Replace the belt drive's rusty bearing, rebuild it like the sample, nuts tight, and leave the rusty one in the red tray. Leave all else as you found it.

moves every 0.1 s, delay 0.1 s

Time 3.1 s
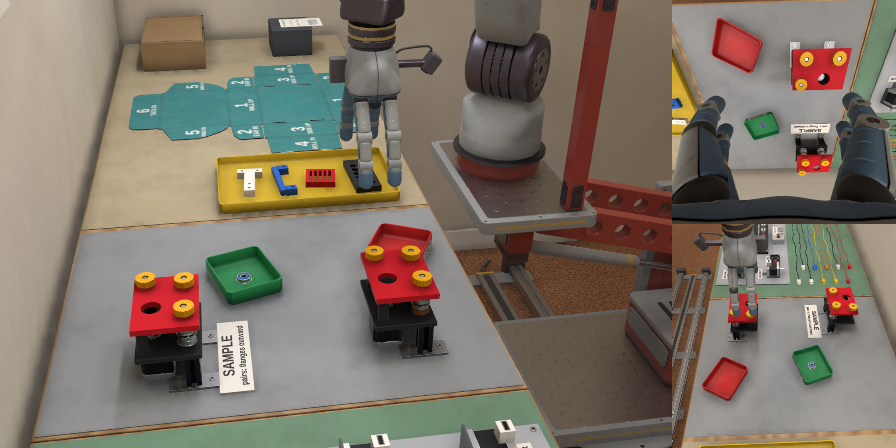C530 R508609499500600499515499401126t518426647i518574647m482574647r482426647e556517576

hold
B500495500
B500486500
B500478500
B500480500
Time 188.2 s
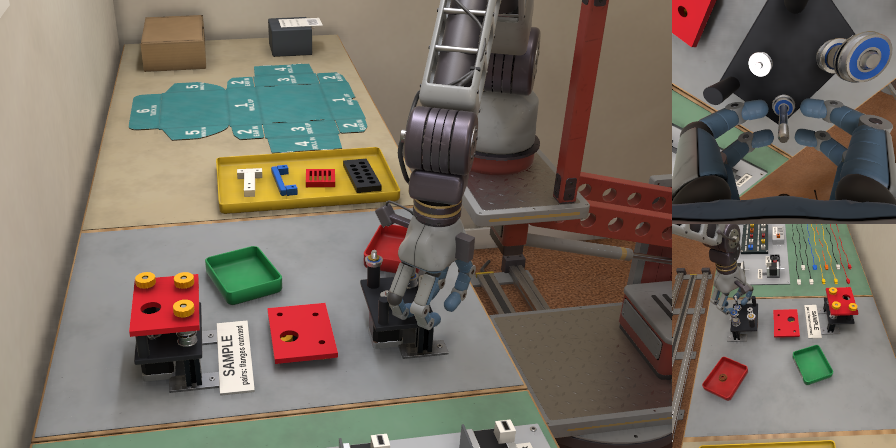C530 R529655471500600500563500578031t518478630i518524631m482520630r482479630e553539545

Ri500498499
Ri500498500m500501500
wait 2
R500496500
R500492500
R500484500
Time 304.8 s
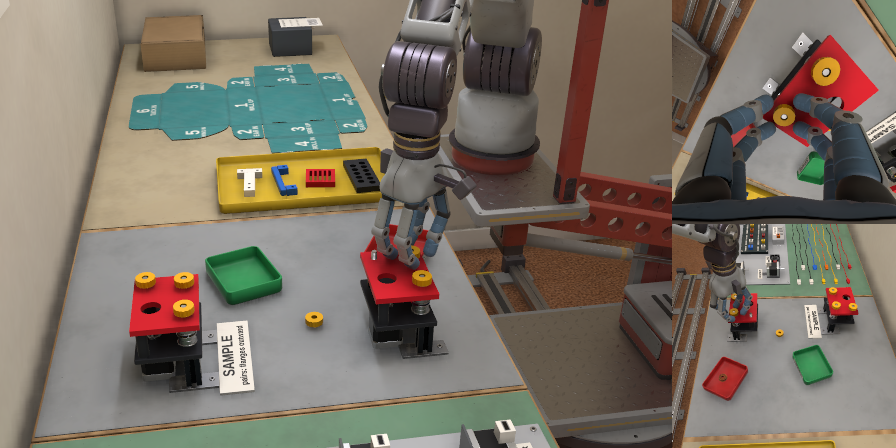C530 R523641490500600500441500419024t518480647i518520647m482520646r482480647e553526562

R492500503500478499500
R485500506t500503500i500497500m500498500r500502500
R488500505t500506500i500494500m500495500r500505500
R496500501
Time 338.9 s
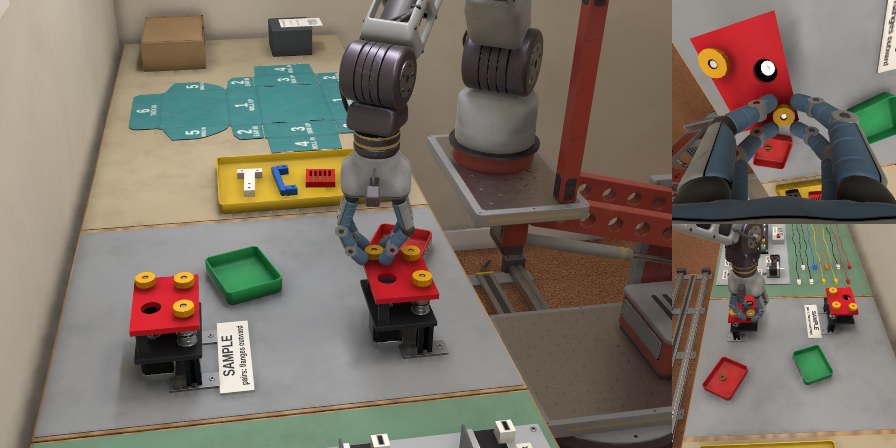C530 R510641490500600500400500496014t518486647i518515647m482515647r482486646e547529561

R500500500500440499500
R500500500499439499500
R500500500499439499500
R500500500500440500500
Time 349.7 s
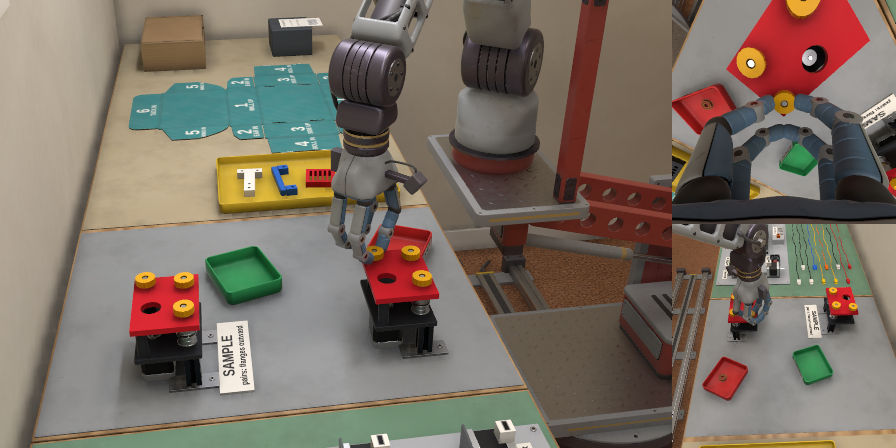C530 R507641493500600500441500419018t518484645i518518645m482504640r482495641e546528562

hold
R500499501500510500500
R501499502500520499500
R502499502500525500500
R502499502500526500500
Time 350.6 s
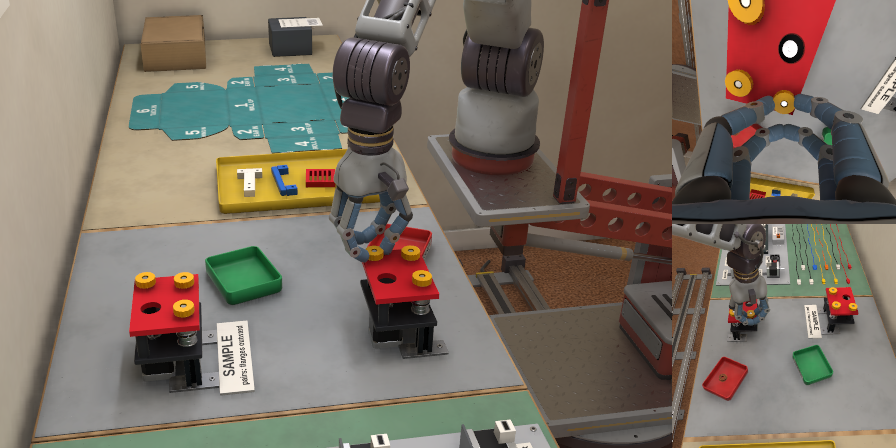C530 R509641494500600500409500459018t517484645i518518645m482504641r482495641e547528563

Rt501500500m500500499r500500499
Rt500500499i500500499m500500499r500500499
Ri500500499m500500499
Rt500499499i500502499m500501500r500499500
hold
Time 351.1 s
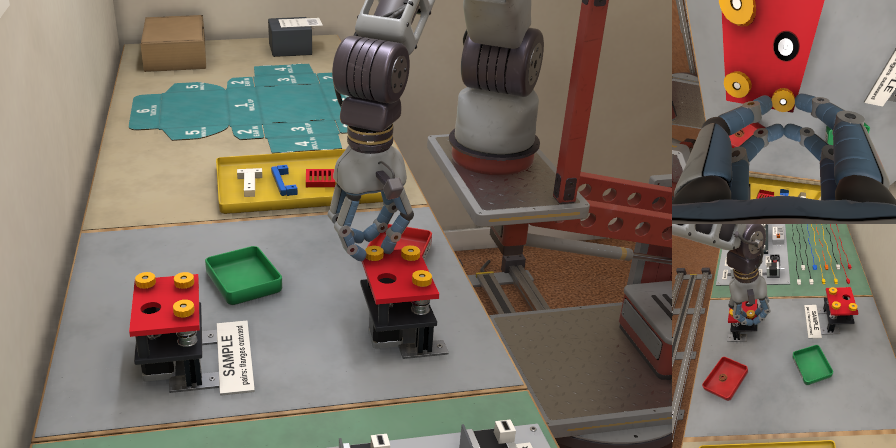C530 R509641494500600500407500464024t517480646i518520646m482507641r482492642e547527564

hold
R500498500
R500495500i500499500
R500489500
R501483499t500498500i500500501m500506501r500495501
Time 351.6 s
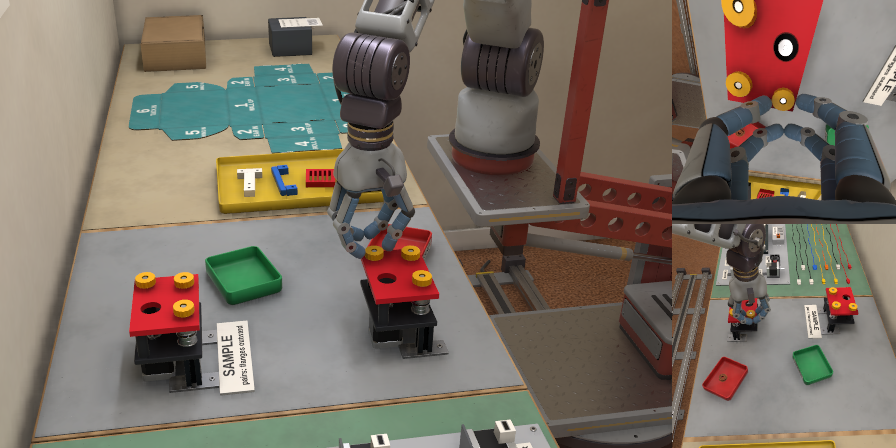C530 R509639494500600500407500464026t518479645i518521646m482507642r482492642e547527564

R502473498t501493501i500505501m500515504r500486503
R506465497t501489501i500509501m500520504r500481504
R515463492t501487501i500512500m500520503r500480503
R525465487t500488501i500513500m500518502r500482502
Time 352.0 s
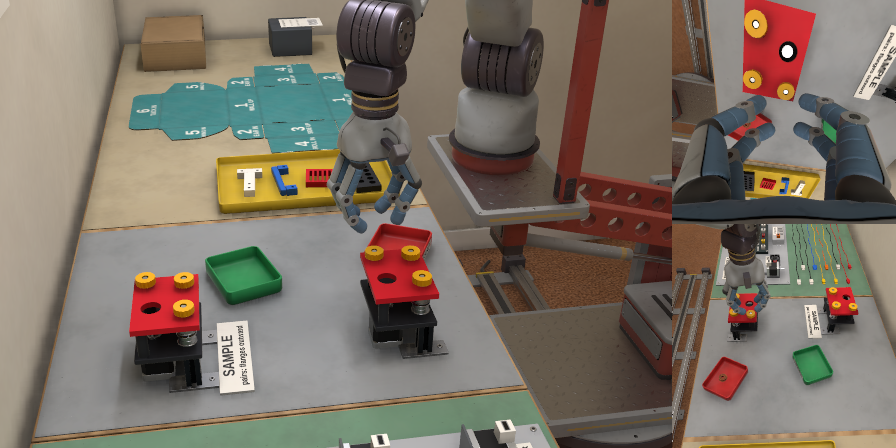C530 R510627493500600500407500464039t518471646i518526647m482522645r482478645e550524568

R533468483t500488500i500513500m500516501r500485501
R535471483t500488500i500512500m500514500r500486500
R530476484t500488500i500512500m500513500r500487500
R524481487t500489500i500512500m500512500r500487500
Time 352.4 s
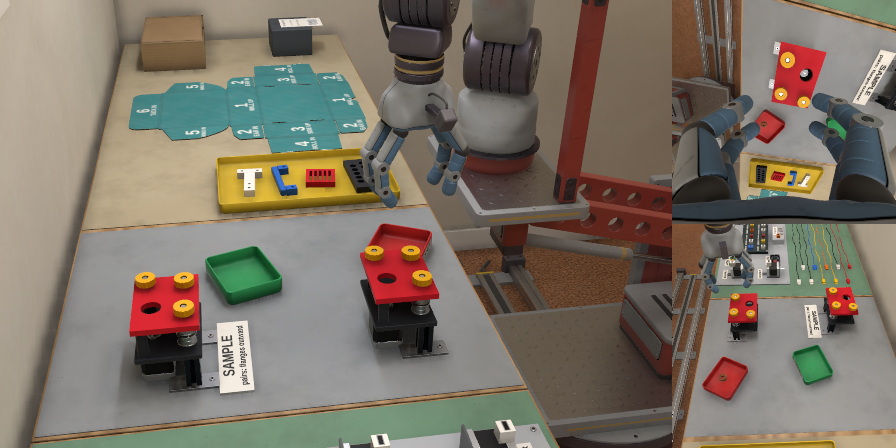C530 R524614486500600500407500464069t518456646i518541647m482541646r482459647e557522569

R517488491t500489500i500512500m500512500r500488500
R511493495t500489500i500512500m500512500r500488500
R504497498t500489500i500512500m500512500r500488500
Rt500489500i500512500m500512500r500488500
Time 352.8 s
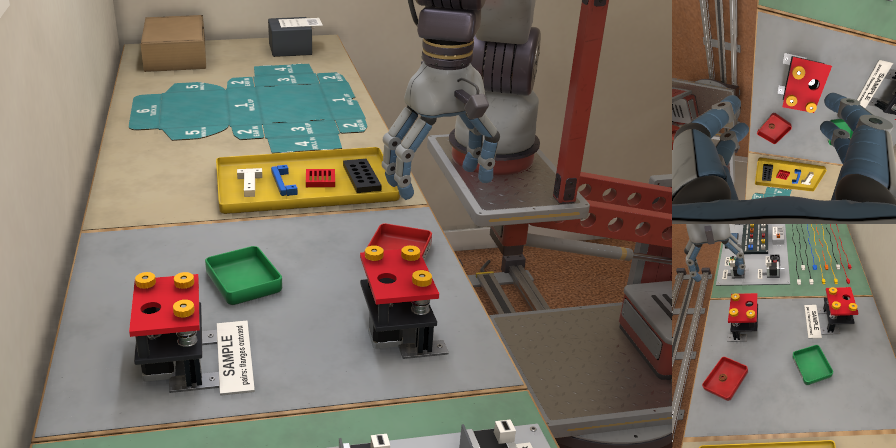C530 R530609483500600500407500464097t518442647i518555647m482555647r482445647e560521569

Rt500489500i500512500m500512500r500488500
Rt500489500i500512500m500512500r500488500
Ri500509500m500510500r500491500
hold
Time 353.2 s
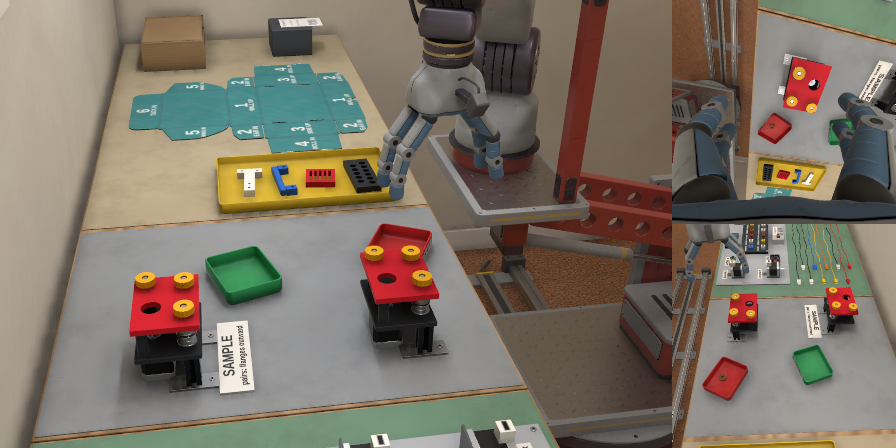C530 R530609483500600500407500464126t518428647i518571647m482571647r482429647e560521569

Ri500502500
hold
hold
hold
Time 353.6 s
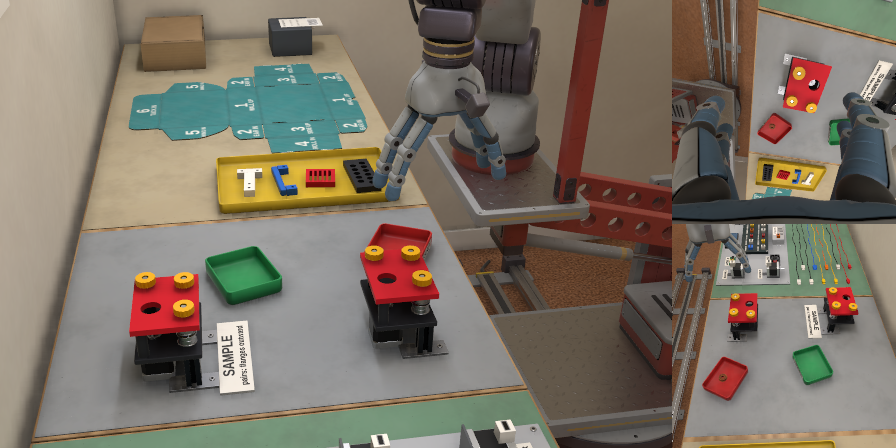C530 R530609483500600500407500464126t518426647i518574647m482575647r482426647e560521569

hold
hold
hold
hold
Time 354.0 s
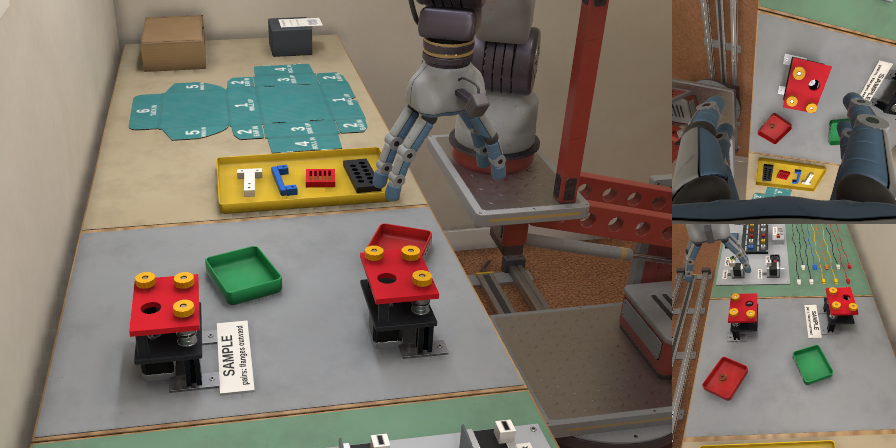C530 R530609483500600500407500464126t518426647i518574647m482575647r482426647e560521569

done
